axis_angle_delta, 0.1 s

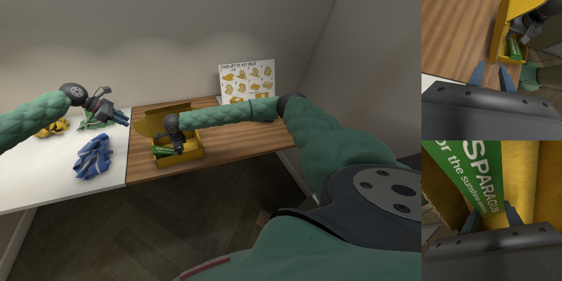R 709 -156 29, 4 0 -100, 99 -15 4, 52. L 845 29 216, -11 -61 -79, -99 15 3, 33. Camera 137 -40 717, 60 -33 -73, -48 -88 0

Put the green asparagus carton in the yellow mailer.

right position: 0.0 -0.1 -0.8; rotation: -0.97 -0.20 -0.11 0.9; gripper: 6.4
left position: 0.0 0.1 0.0; rotation: 0.33 0.86 0.38 0.1
